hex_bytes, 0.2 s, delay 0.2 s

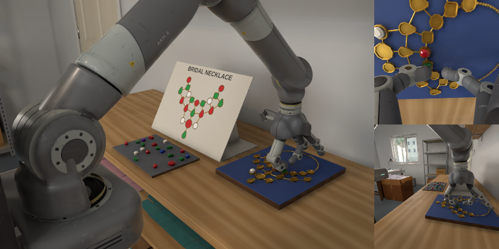R 288 485 894, 6 100 5, 80 -7 59, 16, tips 0 -21 158, 30 119 162, 0 18 160, -30 120 160. Camera 1324, -1 36 93, 100 3 0

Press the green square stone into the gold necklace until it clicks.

7FC7EB86E800800800E5D8008008008008107F5800800800800800800
